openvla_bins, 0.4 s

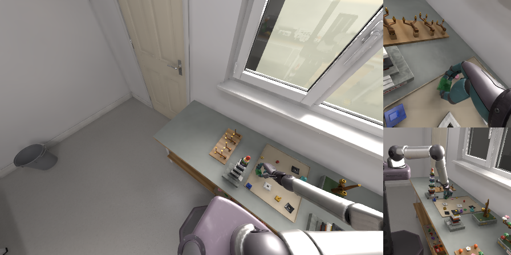R 467 307 882, -17 57 80, 14 -79 59, 29, tips 15 25 124, 24 69 126, 6 69 125, -10 40 59, -21 40 54. Base. Camera 932, 0 -60 -80

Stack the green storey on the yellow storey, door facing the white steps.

128 122 120 128 128 128 39 128 128 128 128 128 128 128 128 128 128 129 128 128 129 127 128 128 128
